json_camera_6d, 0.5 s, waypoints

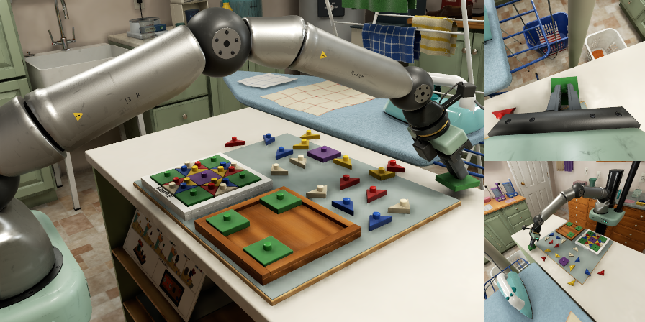R 427 18 941, 59 65 48, 31 36 -88, 12. Base. Camera 473, -7 -92 -40
{"arm": {"position": [0.427, 0.018, 0.941], "rotation": [0.747, -0.664, -0.013, 0.308, 0.364, -0.879], "gripper": 0.012}, "base": [0.000, 0.000, 0.000]}

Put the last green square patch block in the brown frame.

{"arm": {"position": [0.330, 0.011, 0.889], "rotation": [0.719, -0.693, 0.055, 0.397, 0.344, -0.851], "gripper": 0.000}, "base": [0.000, 0.001, 0.000]}
